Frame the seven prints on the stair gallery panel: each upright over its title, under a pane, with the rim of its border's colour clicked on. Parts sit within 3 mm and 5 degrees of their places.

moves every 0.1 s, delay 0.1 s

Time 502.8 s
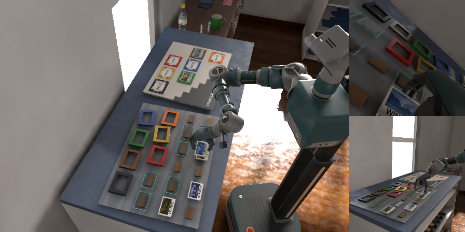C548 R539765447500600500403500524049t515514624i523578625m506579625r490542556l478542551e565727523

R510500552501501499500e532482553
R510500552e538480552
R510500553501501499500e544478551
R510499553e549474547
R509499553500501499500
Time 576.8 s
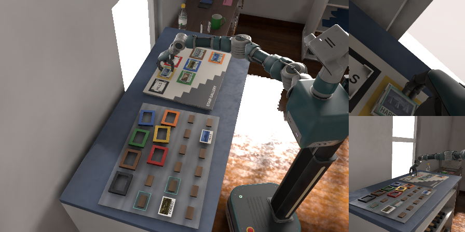C548 R495773588514599502406513533049t515513624i524577625m506577625r490543556l478541551e588708553

hold
hold
hold
R502501499
R502503499
R502503498
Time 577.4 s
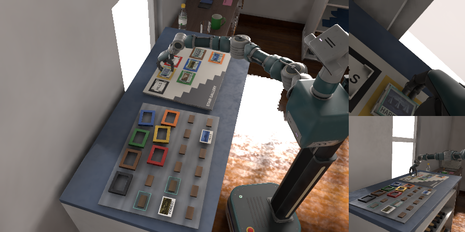C548 R495773588514599502406513533049t515513624i524577625m506577625r490543556l478541551e588708553

R501502498
R501501497
R501501496m500493499
R501501497498501501500
R501501498496501501500
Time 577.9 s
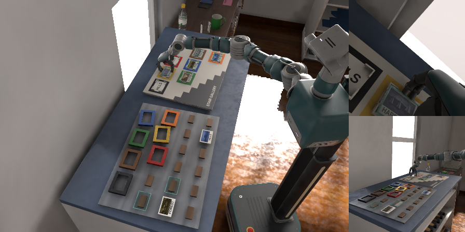C548 R495774588514599502406513533049t515512624i524577625m506576625r490543556l478541551e588709553

R500502499497500501500
R500502499498499501500
R501503499500500503500
R502504499501500504500
hold
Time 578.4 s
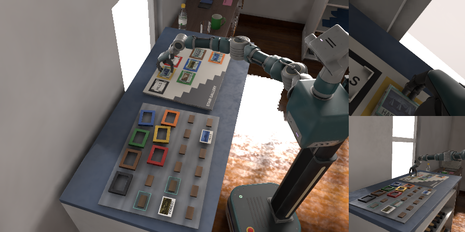C548 R494775588510600499406510533049t516512624i524576625m506576625r490543556l478541551e589710553

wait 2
R502499498t500508500i500497500m500497500
R502498498t501500500i500499500m500499500
Rt500499500i500501500m500501500
R501499498t500499500i500502500m500502500
Rt500499500i500502500m500503500
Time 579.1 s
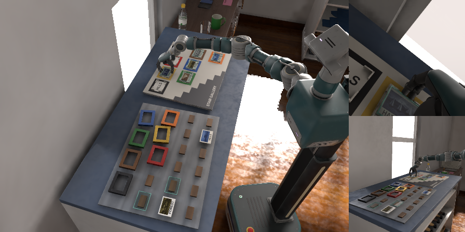C548 R494775588508600499406508533053t516509624i524577625m506577626r490543556l478541551e590709554

Rt500498500i500503500m500503500
Rt500493500i500511500m500512500r500499502l500500502
Rt500490500i500518500m500518499r500498506l500499503
R502499499t499494500i499518499m500518499r500499505l501498506
Ri499513499m500513499r500499503
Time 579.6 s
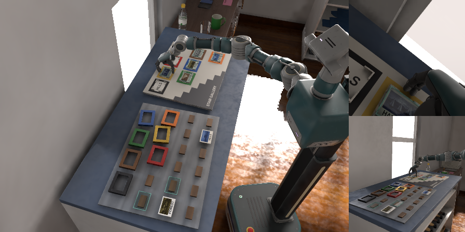C548 R494775588508600499406508533078t515501624i524594625m506594625r490541561l478540555e590709554

Ri500505499r500500502l500500503
R504500498501500502500i500496501r500500502l500500502
R507500497501500504500i500493501m500501500r500500502l500500502
R508500497501500505500m500498501r500500502e513495508
R508499498501500505500m500495501r500500502
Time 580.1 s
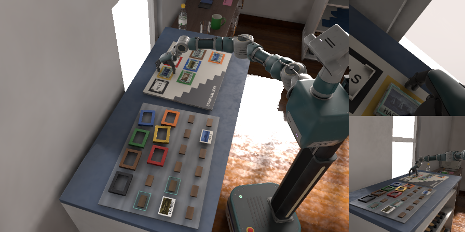C548 R496776587504600500406503533081t515501624i523593626m506599624r490541564l478539559e595708557

R507498497501500504500m500494501
R506499497m500495500r500499501
R504499497500500501500r500499501
R503499498
R503499498m500499500
